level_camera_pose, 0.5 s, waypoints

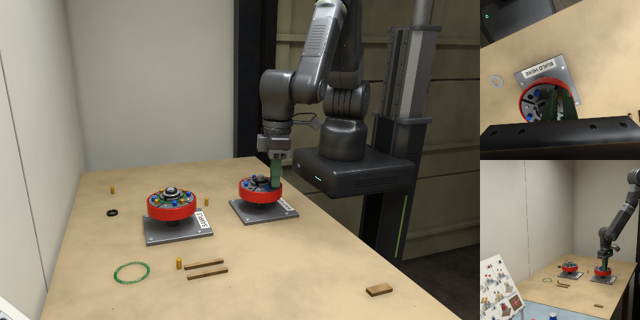R 88 301 763, 0 100 0, 4 0 -100, 9. Base. Camera 395, 0 31 95, 100 -1 0
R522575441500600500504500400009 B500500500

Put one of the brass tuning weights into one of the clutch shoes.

R522576441500600500504500400024
